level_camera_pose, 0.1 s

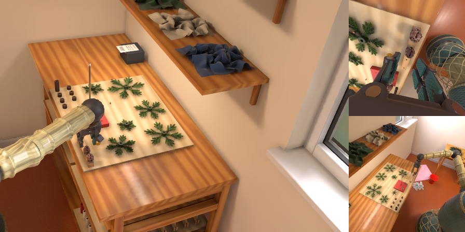R -228 1150 1288, -15 93 34, -91 0 -41, 42. Camera 2084, 7 61 79, 99 -12 0
R443788572485593534409500459042

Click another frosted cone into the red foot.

R443788571484593533410500457042
